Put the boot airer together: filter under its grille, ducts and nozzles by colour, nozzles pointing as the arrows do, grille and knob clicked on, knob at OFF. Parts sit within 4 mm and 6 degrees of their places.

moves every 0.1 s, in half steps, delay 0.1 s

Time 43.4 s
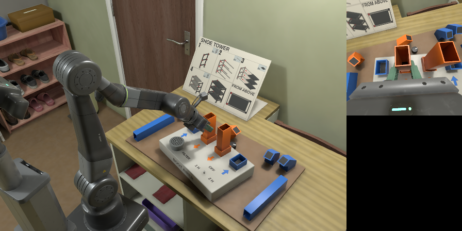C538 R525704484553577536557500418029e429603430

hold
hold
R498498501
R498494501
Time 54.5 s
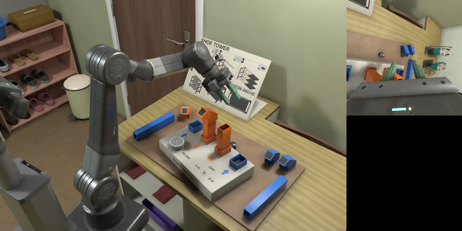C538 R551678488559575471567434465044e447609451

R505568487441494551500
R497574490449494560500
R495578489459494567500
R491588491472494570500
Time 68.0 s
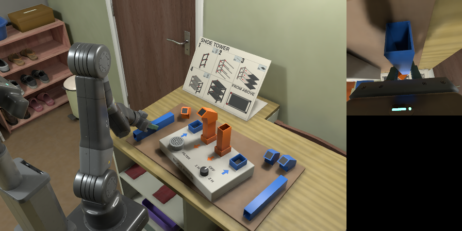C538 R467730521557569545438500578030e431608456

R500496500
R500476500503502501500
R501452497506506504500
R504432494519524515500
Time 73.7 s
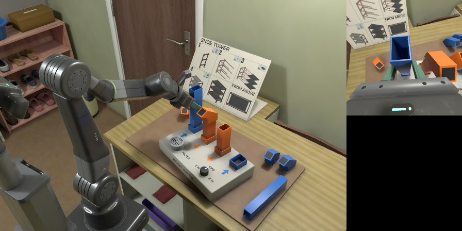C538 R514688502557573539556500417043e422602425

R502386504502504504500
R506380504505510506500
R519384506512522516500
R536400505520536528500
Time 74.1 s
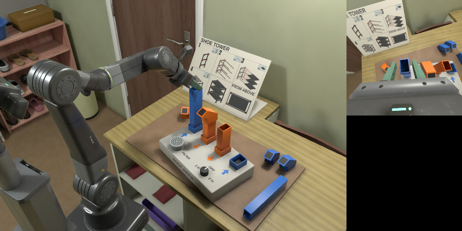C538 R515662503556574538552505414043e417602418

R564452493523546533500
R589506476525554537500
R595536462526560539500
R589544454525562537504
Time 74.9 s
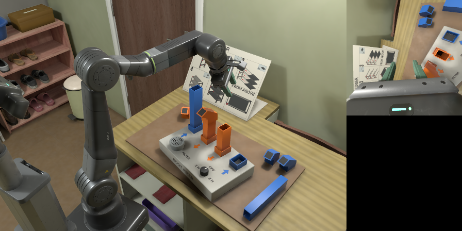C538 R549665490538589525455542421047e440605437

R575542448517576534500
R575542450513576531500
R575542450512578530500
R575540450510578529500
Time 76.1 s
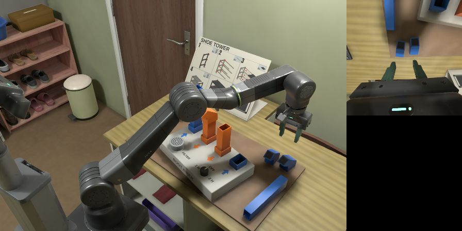C538 R599703459503600502429501570047e503644447

R513564489497528504500
R504546494498516501500
R497526499
R498514501
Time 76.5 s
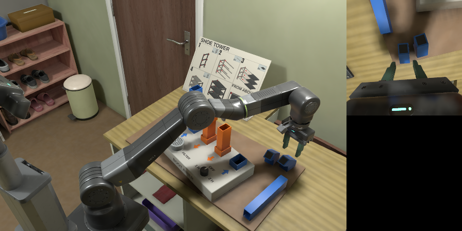C538 R602716456500600500444500583047e509653448

R498504501500500500500
R497500499
hold
hold
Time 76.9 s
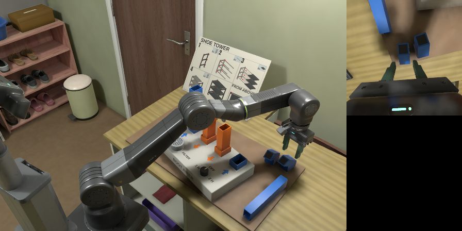C538 R602717456500600500444500583047e510654448

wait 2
R496498500
R493498499
hold
R497496499
hold
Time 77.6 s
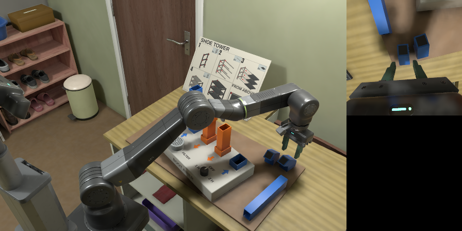C538 R601717456500600500444500583047e509653448

hold
R497512499
R497528499
R497546499
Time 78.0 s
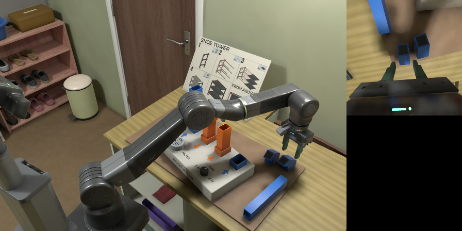C538 R601718456500600500444500583047e509653448

R497560499
R497560499
R497550499
R496528500
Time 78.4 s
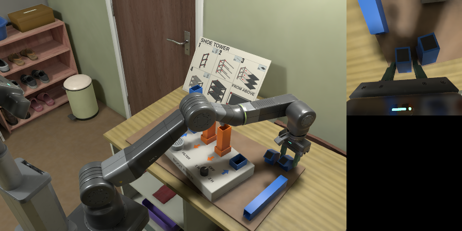C538 R602731456500600500444500583047e511655448

R497508499500500500460
R497498499500500500460
R497498499500500500460
hold
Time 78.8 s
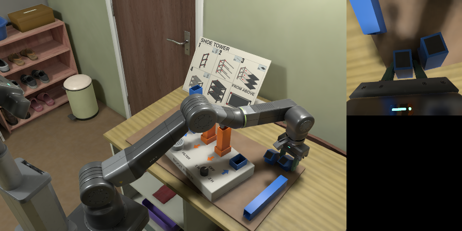C538 R602735456500600500444500583047e511657448

R498498501500500500460
R498498501499500498490
R497494499499498498490
R496474500502498499490
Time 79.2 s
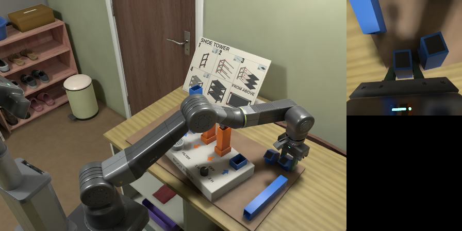C538 R602735456500600499444500583037e511656448

R496450500502494499500
R492424502500478500500
R484408508500462500500
R470400517500446500500
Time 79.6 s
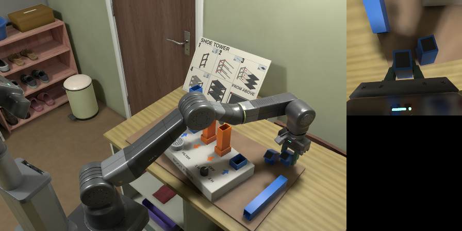C538 R601725457500600500437500578037e509653448

R456400524500436500500
R445408529500428500500
R438418533498424501500
R435426536498422501500
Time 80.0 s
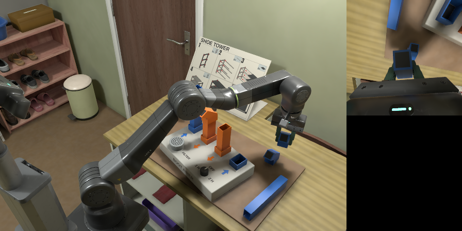C538 R593704462501600500408501540037e500641449

R434432537501420502500
R429438537501418502500
R427442538500416500500
R425444539500414500500
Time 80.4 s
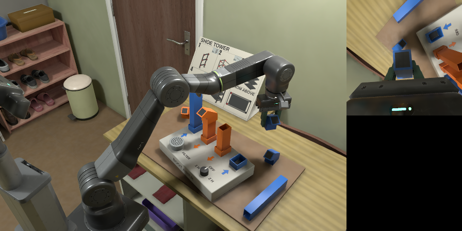C538 R578689470500600500402500479037e487629450

R424448540500414500500
R424452540500416500500
R421454539501416502500
R419456540499416503500
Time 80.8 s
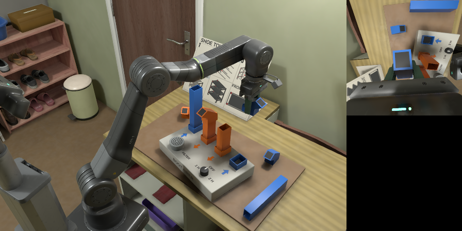C538 R562678479501600500435500424037e473620450

R418458542500418500500
R415460544500420500500
R410460544500422500500
R408462545500426500500
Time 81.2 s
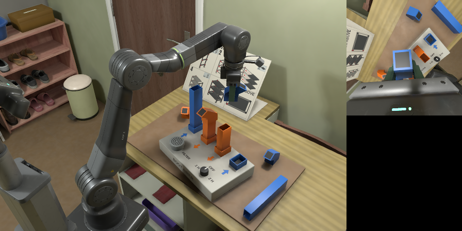C538 R544669488500600500493500400037e459613449

R407466546501432502500
R410476544501444502500
R421486539500456500500
R441500529500472500500
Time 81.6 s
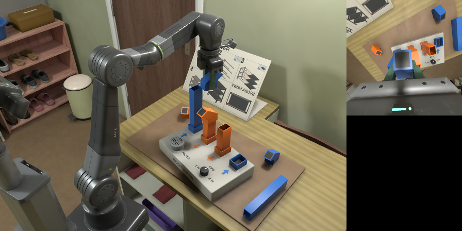C538 R524662498500600500543500410037e446608447

R462510519501484502500
R480512510
R492508502
R496504500
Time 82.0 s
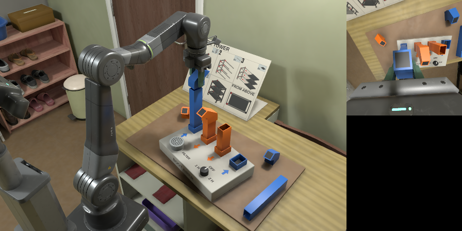C538 R514664503500600500557500418037e441607446

R497502499
hold
hold
hold
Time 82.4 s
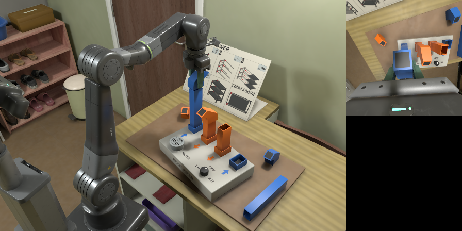C538 R514665503500600500556500417037e441607446

hold
hold
R499498498
hold
R499500498
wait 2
R499502498499500498500
R499506498
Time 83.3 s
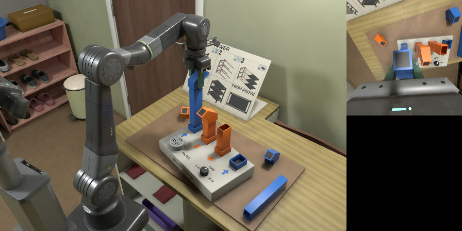C538 R514665503500600500556500417037e441607446

R497510499
R497512499
R497516499
R499522498
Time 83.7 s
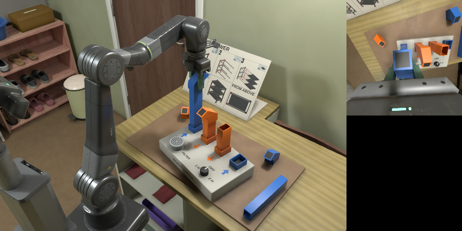C538 R514667503500600500556500417037e441607446

R499530498
R499542498
R499544498
R499540498
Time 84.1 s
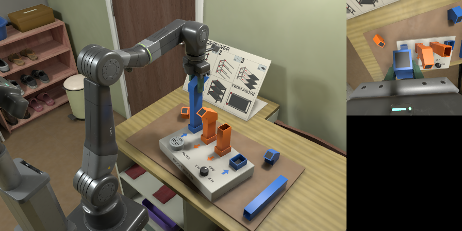C538 R514671503501600501556500417037e441607446

R499534498
hold
hold
R500518500
R500502500498500501514
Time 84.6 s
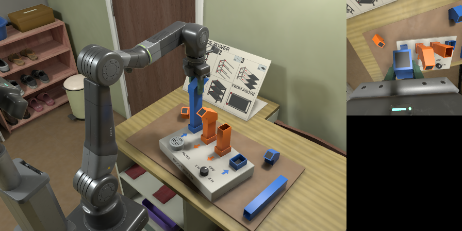C538 R514672503501600501556500417037e441607446

R499500498
hold
hold
R497494499
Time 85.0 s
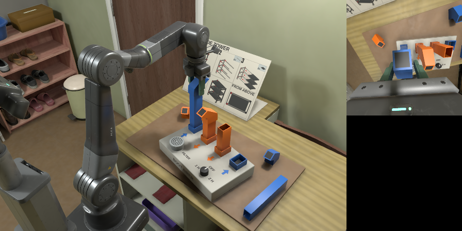C538 R514672503500600500556500417051e441607446

R497474499
R494452496502498499500
R483430488504494498500
R468422480505490497500
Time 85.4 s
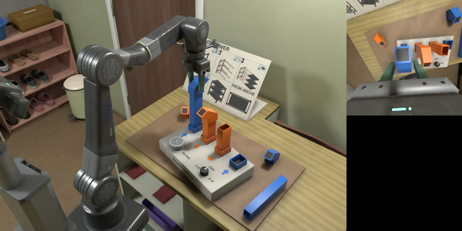C538 R514665502501600501557500418051e441606445

R438450468510484497500
R413490463512482497500
R411526490513480496500
R427546533515476495503
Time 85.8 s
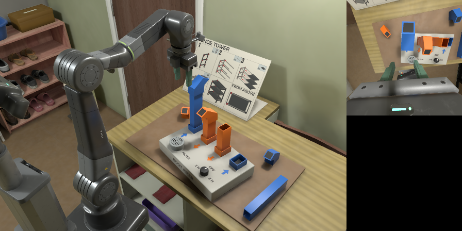C538 R499657496503600509567504426051e429603433

R466544577514476493500
R503532606514476493500
R526526616514474493500
R536528614515474490500
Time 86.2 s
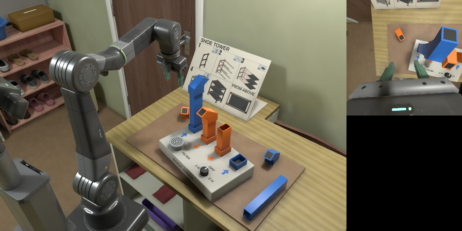C538 R494666514505598520580508440054e427603432

R538542604517474489500
R536560591517474489500
R532580574516476488500
R526596557515478486500
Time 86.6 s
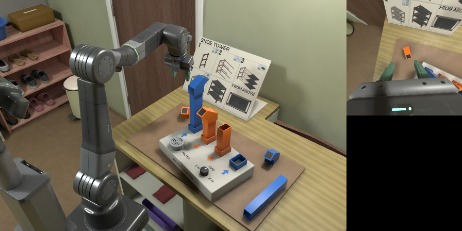C538 R501678536507594533591507459054e435606447

R518606540514480487500
R514610529513482489500
R511602517509486491500
R506588508507490492500
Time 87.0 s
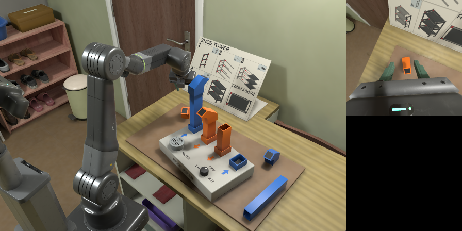C538 R505701545510590543596502473054e441610456

R501566502506494495500
R499546498503496496500
R499528498
R500516500
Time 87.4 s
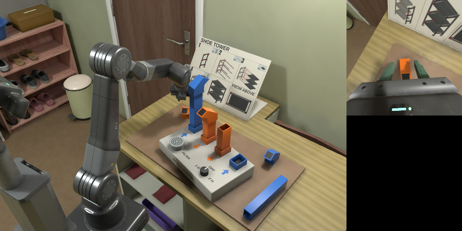C538 R505715546511588546597500478054e445612462

hold
R499500498
hold
hold
R499512498
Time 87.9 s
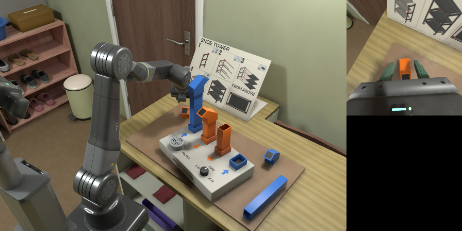C538 R505716546511588546597500478054e445613463

R499528498
R499548498
R499562498
R499562498
